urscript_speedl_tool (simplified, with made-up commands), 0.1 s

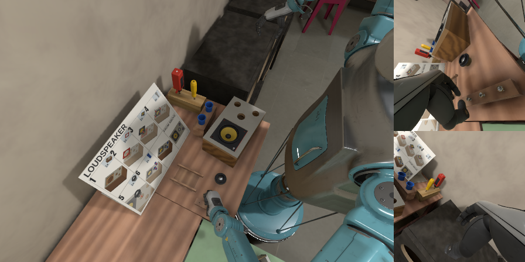R 315 597 840, 0 100 0, -95 0 30, 57, tips 15 11 124, 21 82 125, 4 83 125. L 42 892 170, -34 94 -2, 5 0 -100, 5, tips 18 -32 106, 18 -61 108, 6 -43 74. Base. Camera 1734, 0 87 50, 100 0 0

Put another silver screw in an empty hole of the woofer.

right: speedl(in_tool([0.000, 0.000, 0.000, 0.00, 0.00, 0.00]), a=5)
right: rq_move(104)
right: set_thumb([0.000, 0.000, 0.000])
right: set_index([0.000, 0.000, 0.000])
right: set_middle([0.000, 0.000, 0.000])
left: speedl(in_tool([0.026, 0.000, 0.059, 0.00, 0.00, 0.00]), a=5)
left: rq_move(243)
left: set_thumb([0.000, 0.000, 0.000])
left: set_index([0.000, 0.000, 0.000])
left: set_middle([0.000, 0.000, 0.000])
set_base([0.000, 0.000, 0.00])
